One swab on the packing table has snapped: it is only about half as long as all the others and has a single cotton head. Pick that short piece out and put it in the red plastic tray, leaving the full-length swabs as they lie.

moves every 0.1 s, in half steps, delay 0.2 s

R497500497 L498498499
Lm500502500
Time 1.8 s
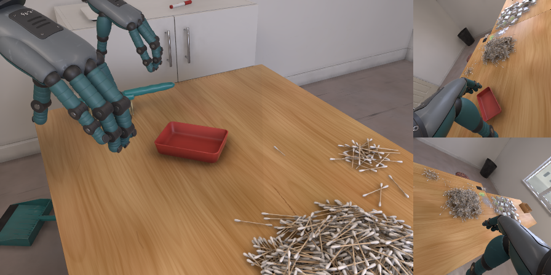C533 R465555341500600500595500470096t515488623i521606624m504606625r487607622l472604602e417503285 L460570425500600500405500531096t515512623i521394624m504394625r487393622l472396602e376535454

Li498500500m500519499r500511501l500502501
Li496500500m500544485r500542494l502524507
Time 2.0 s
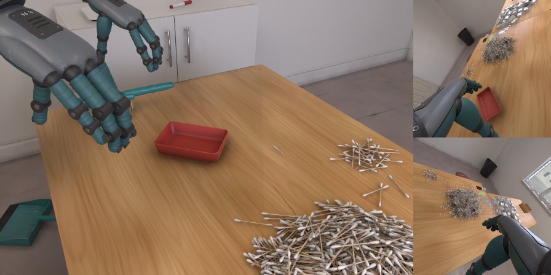C533 R465555341500600500595500470096t515488623i521606624m504606625r487607622l472604602e417503285 L460570425500600500405500531096t515512623i521394624m504394625r487393622l472396602e376535454

R497498500 L496500499i495500500m502554462r502563467l506554496
Lm502539457r503549448l507560468
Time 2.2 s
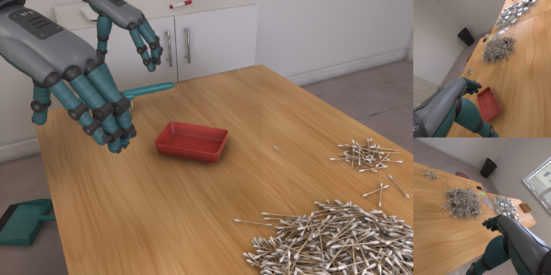C533 R465555341500600500595500470096t515488623i521606624m504606625r487607622l472604602e417503285 L460570425500600500405500531096t515512623i520394624m504407625r487402622l472398604e376535454

Li498500500m502516470l505537455
Ll501510466
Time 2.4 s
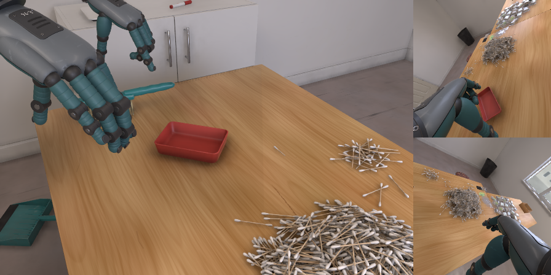C533 R465555341500600500595500470096t515488623i521606624m504606625r487607622l472604602e417503285 L460570425500600500405500531075t515512623i517395624m505448598r489451601l476440605e376535454

Lm500501494
Lm500500496r500500498l500498495
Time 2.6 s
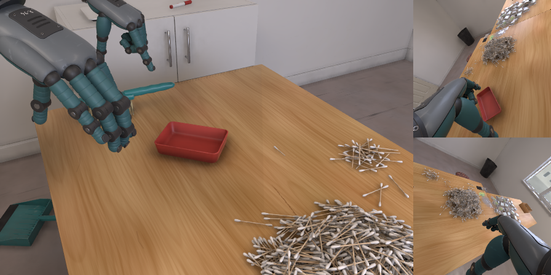C533 R465555341500600500595500470096t515488623i521606624m504606625r487607622l472604602e417503285 L460570425500600500405500531071t515512623i516395624m506456579r490460572l479463569e376535454

R497506497 L498504499r500499496l501499497
R497520497e502520501 L498518499e502518501
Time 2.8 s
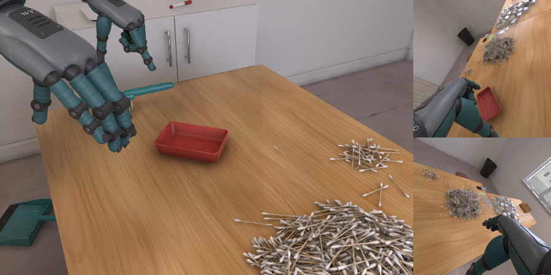C533 R465555341500600500595500470096t515488623i521606624m504606625r487607622l472604602e417503285 L460570425500600500405500531071t515512623i515395624m506456577r490460570l478462563e376535454

R498534499e502538501 L497534497r500500498l500500499e502536501
R498546499e503544503 L497544497r500500499e500544500
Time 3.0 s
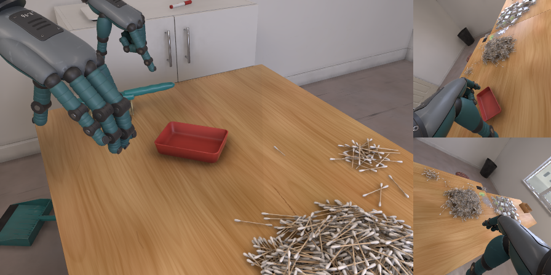C533 R465556341500600500595500470096t515488623i521606624m504606625r487607622l472604602e417503285 L460571425500600500405500531072t515512623i515394624m506456575r490460568l479461560e376535454

R497548500e503542503 L498548499e500542500
R496544499e502542501 L497544500e500540500
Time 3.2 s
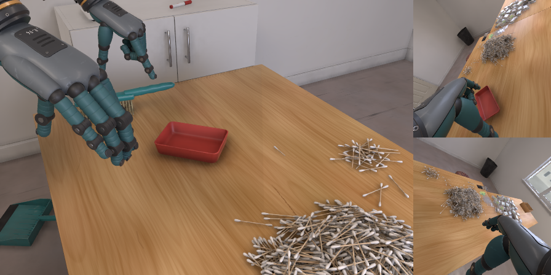C533 R465559341500600500595500470096t515488623i521606624m504606625r487607622l472604602e418507285 L460575425500600500405500531072t515512623i515394624m506456575r490460567l479461560e376539454

R497536497e499540502 L497534500e502540501
R497520497e499532502 L498518499e504534501
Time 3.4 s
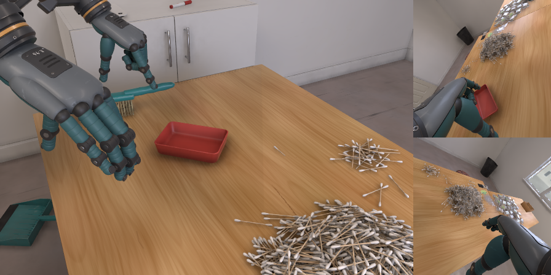C533 R465566341500600500595500470096t515488623i521606624m504606625r487607622l472604602e418511285 L460582425500600500405500531072t515512623i515394624m506456575r490460566l479461560e376544454

Re499514502
hold
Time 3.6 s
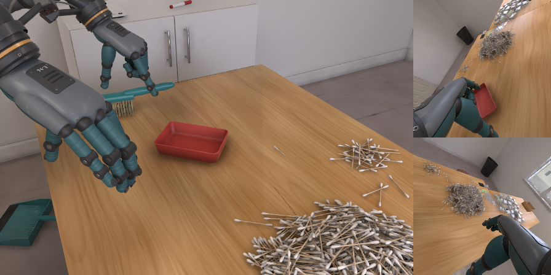C533 R465570341500600500595500470096t515488623i521606624m504606625r487607622l472604602e418516285 L460585426500600500405500531072t515512623i515394624m506456575r490460566l479461560e375548454

hold
hold
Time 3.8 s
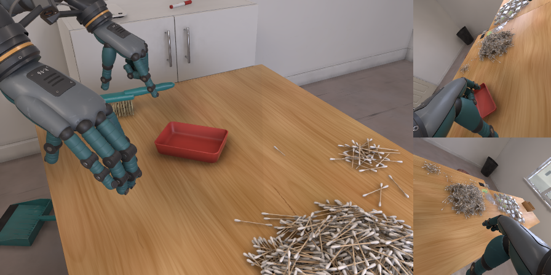C533 R465570341500600500595500470096t515488623i521606624m504606625r487607622l472604602e417518285 L460585425500600500405500531072t515512623i515394624m506456575r490460566l479461560e376550454

hold
L523502501500492500500t500495501i500505501
L551502504500486500500t500489502i500510502
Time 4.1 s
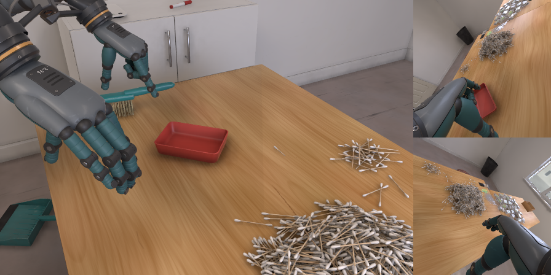C533 R465570341500600500595500470096t515488623i521606624m504606625r487607622l472604602e417518285 L460585425500600500405500531072t515512623i515394624m506456575r490460566l479461560e376550454

L576506506500484500500t500488501i500512501
L590508507501482498500t500489499i500513495
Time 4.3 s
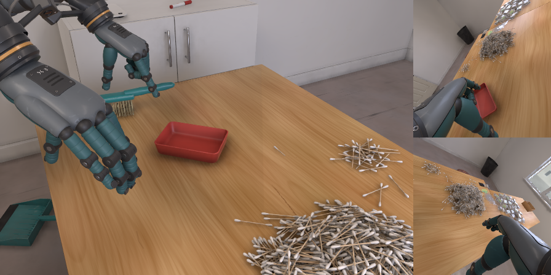C533 R465570341500600500595500470096t515488623i521606624m504606625r487607622l472604602e417518285 L462585426500600500404500528069t515511623i515396624m506456575r490460566l479461560e378549454

L596510507501482498500t500490494i500511491
L596510507501482498500t500489487i501511484
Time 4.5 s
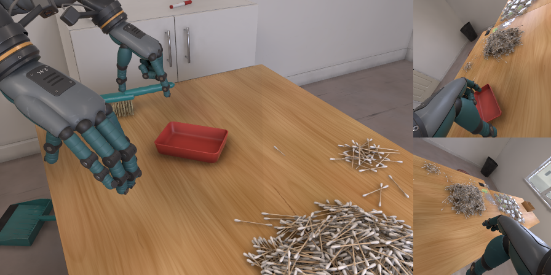C533 R465570341500600500595500470096t515488623i521606624m504606625r487607622l472604602e417518285 L471586426499600500403500523056t515502625i515405626m506456575r490460566l479461560e386548456

L596512507501482498500t501489484i501511487
L596516507501482498500t501491488i501510492
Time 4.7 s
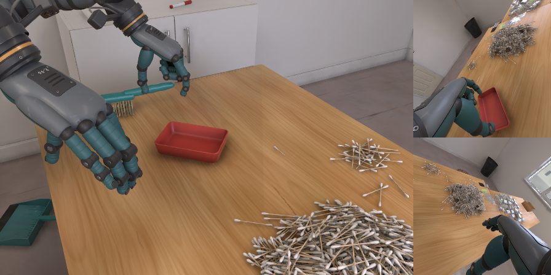C533 R465570341500600500595500470096t515488623i521606624m504606625r487607622l472604602e417518285 L481587427499600500401499516044t515495623i515414620m506456575r490460566l479461560e397548458

L596520507500484497500t501489494i501510498
L595522508500484497500t501490498i501511500
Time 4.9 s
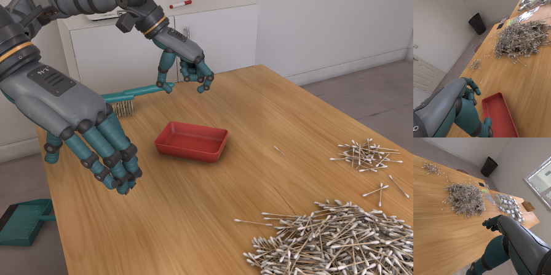C533 R465570341500600500595500470096t515488623i521606624m504606625r487607622l472604602e417517285 L490588428499600500401499511035t516489615i516420612m506456575r490460566l479461560e408552458

L593526510501482498500t501489499i501505500
L590532507501482498500i501505500
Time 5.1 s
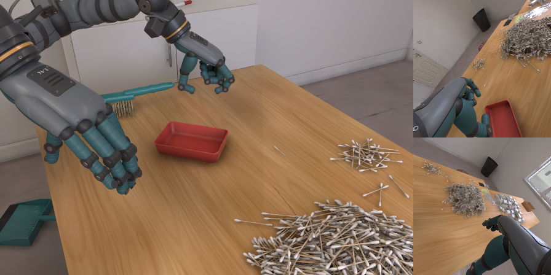C533 R465570341500600500595500470096t515488623i521606624m504606625r487607622l472604602e417517285 L503591429499600499400499503024t517481607i517428608m506456575r490460566l479461560e419558456

L589538506503482497500t500495500e580540447
L586544506504482498500t500502500i500502499e571530442
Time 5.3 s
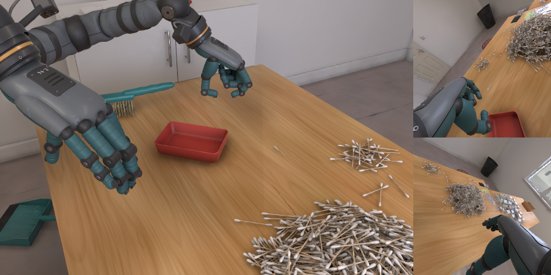C533 R465570341500600500595500470096t515488623i521606624m504606625r487607622l472604602e417517285 L514594430499600499400499496014t517474607i518434608m506456574r490460566l479461560e429565452

L580552507504484498500t500498498i501508497m500500498r500500498l500500498e567526438
L574558504501484498500t500499500i500501500m500501500r499500500l501500500e561518436
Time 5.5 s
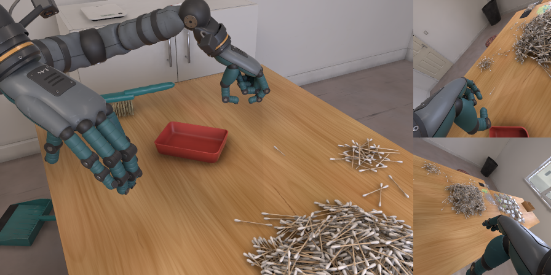C533 R465570341500600500595500470096t515488623i521606624m504606625r487607622l472604602e417517285 L524599431499600499401499490009t518470606i518436608m506456574r490460566l479461560e438570446

L559558504501482498500t500497499i500503499m500500499r500500499l501500500
L541550503503482497500t500499501i499497502m500500501r500500501l500500501
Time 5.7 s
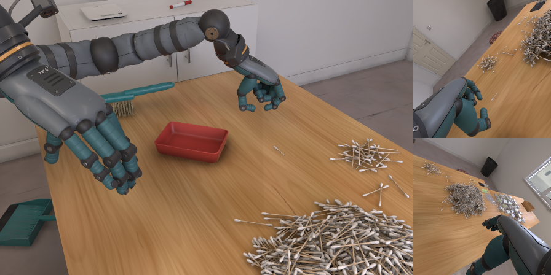C533 R465570341500600500595500470096t515488623i521606624m504606625r487607622l472604602e417517285 L533605431499600500401499483008t517471606i518438607m506456574r490460566l478461559e445573439

L526540503503482497500
L516530503503484497500
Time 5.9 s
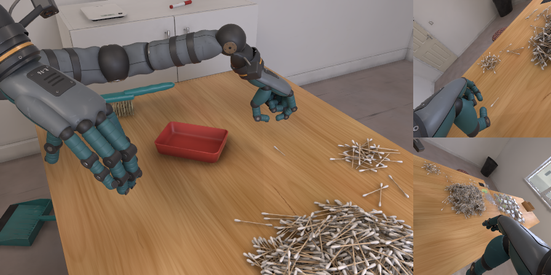C533 R465570341500600500595500470096t515488623i521606624m504606625r487607622l472604602e417517285 L540611432498600499403498477005t517469606i518439607m506457574r490460566l479461559e451574433

L507514501i500499500
L500502500501496498500
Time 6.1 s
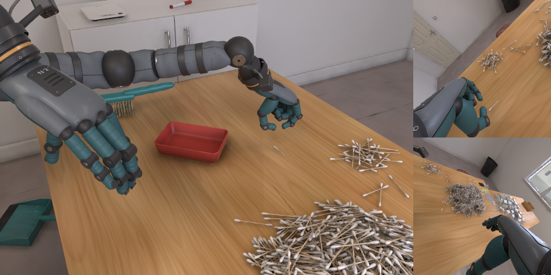C533 R465570341500600500595500470096t515488623i521606624m504606625r487607622l472604602e417517285 L543615432499600500404499472005t517468606i518439607m506457574r490460566l479461559e454575429

hold
hold
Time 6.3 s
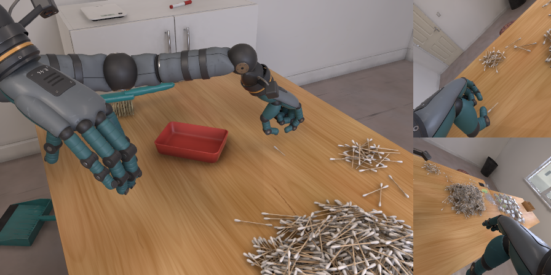C533 R465570341500600500595500470096t515488623i521606624m504606625r487607622l472604602e417517285 L545619433500600500406500467006t517468606i518437608m506457574r490460566l478461560e455576427

hold
hold
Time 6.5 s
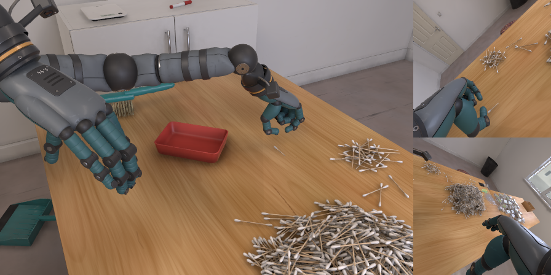C533 R465570341500600500595500470096t515488623i521606624m504606625r487607622l472604602e417517285 L545619433500600500406500466006t517468606i518437608m506457574r490460566l478461560e455576427

L494496498
hold
hold
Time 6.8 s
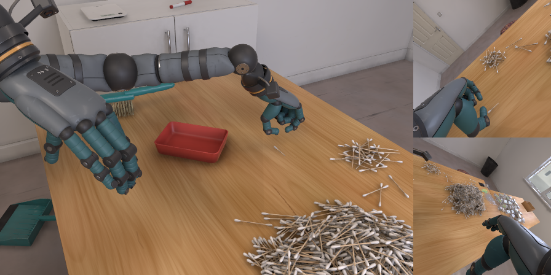C533 R465570341500600500595500470096t515488623i521606624m504606625r487607622l472604602e417517285 L545618433500600500406500466006t517468606i518437608m506457574r490460566l478461560e455576427

hold
L497510497
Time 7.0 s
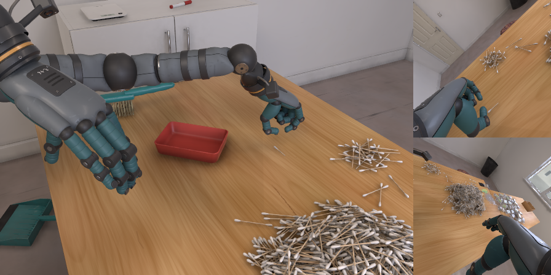C533 R465570341500600500595500470096t515488623i521606624m504606625r487607622l472604602e417517285 L545618432500600500406500466006t517468606i518437608m506457574r490460566l478461560e454576427

L498524499498502499500
L497536500
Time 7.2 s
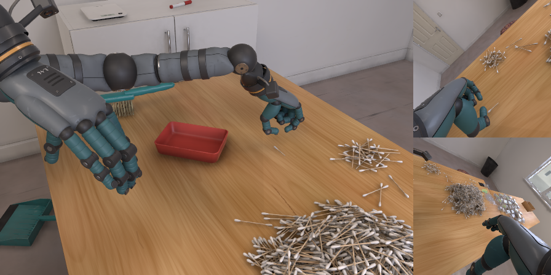C533 R465570341500600500595500470096t515488623i521606624m504606625r487607622l472604602e417517285 L545619432500600500406500466006t517468606i518437608m506457574r490460566l478461560e454576427

L497542500
L497538497500500500500
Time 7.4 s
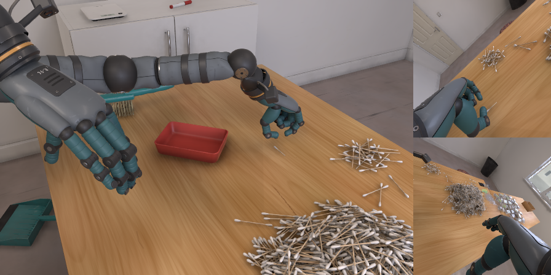C533 R465570341500600500595500470096t515488623i521606624m504606625r487607622l472604602e417517285 L545622433500600500406500467006t517468606i518437608m506457574r490460566l478461560e454577427

L497530497
L496520499
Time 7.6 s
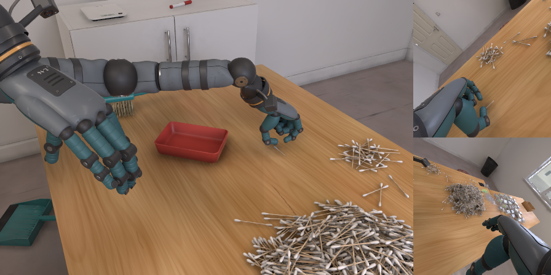C533 R465570341500600500595500470096t515488623i521606624m504606625r487607622l472604602e417517285 L545627433500600500406500467006t517468606i518437608m506457574r490460566l478461560e454579426

L496514499
L496506499
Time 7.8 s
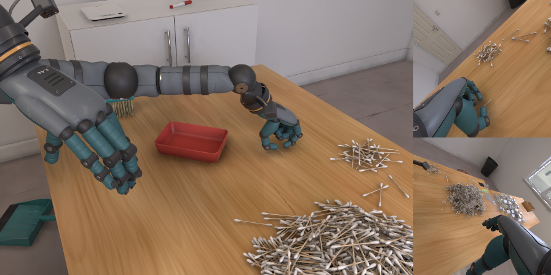C533 R465570341500600500595500470096t515488623i521606624m504606625r487607622l472604602e417517285 L545630433500600500406500467006t517468606i518437608m506457574r490460566l478461560e454580426

hold
hold
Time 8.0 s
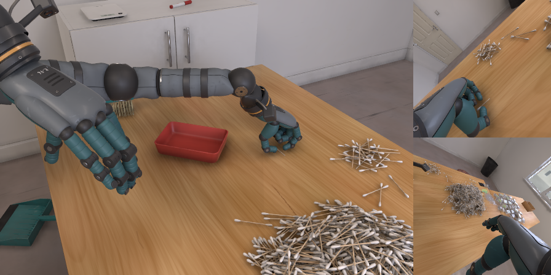C533 R465570341500600500595500470096t515488623i521606624m504606625r487607622l472604602e417517285 L545632433500600500406500467006t517468606i518437608m506457574r490460566l478461560e454581425

hold
L496498499
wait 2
L496500499
hold
Lt500497500i500503500
Lt500495500i500505500
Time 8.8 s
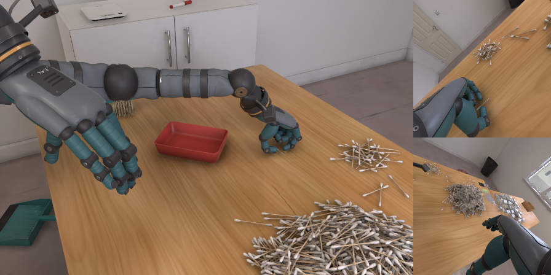C533 R465570341500600500595500470096t515488623i521606624m504606625r487607622l472604602e417517285 L545632433500600500406500467006t517468606i518437608m506457574r490460566l478461560e454581425

hold
Li501505500
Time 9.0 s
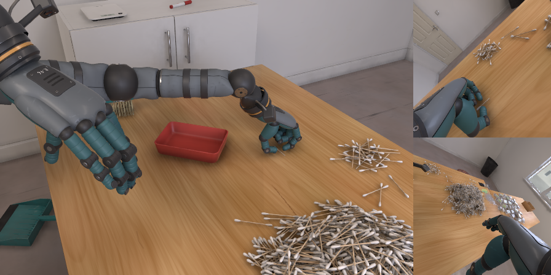C533 R465570341500600500595500470096t515488623i521606624m504606625r487607622l472604602e417517285 L545632433500600500406500467004t517467606i518439608m506457574r490460566l478461560e454581425

Li501505500
Lt500499500i500505500
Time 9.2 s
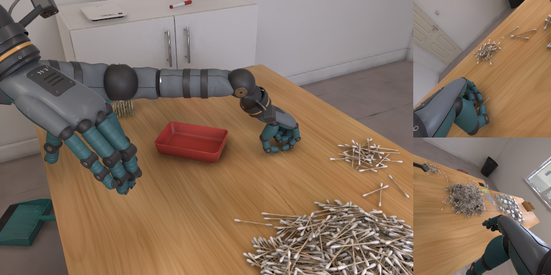C533 R465570341500600500595500470096t515488623i521606624m504606625r487607622l472604602e417517285 L545632433500600500406500467000t517464607i518441608m506457574r490460566l478461560e454581425

Lt500498500i500504500
Lt500497500i500504500
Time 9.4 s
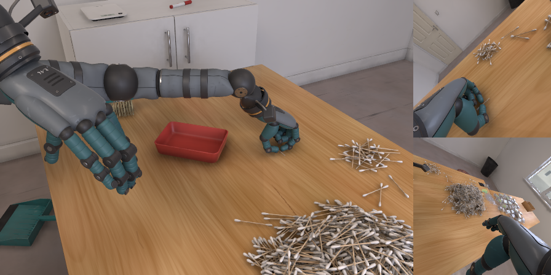C533 R465570341500600500595500470096t515488623i521606624m504606625r487607622l472604602e417517285 L545632433500600500406500467000t517463607i519445608m506457574r490460566l478461560e454581425

Lt500496500
Lt500496500
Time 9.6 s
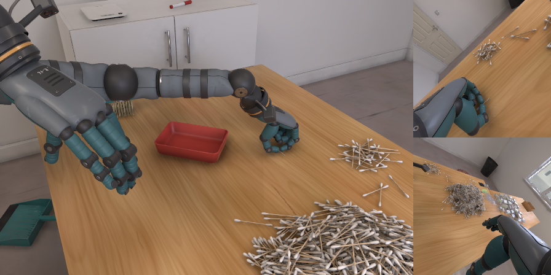C533 R465570341500600500595500470096t515488623i521606624m504606625r487607622l472604602e417517285 L545632433500600500406500467000t517462607i519447608m506457574r490460566l478461560e454581425

Lt500500499i500501500
Lt501498498i501503498m500500498r500500498l501500499
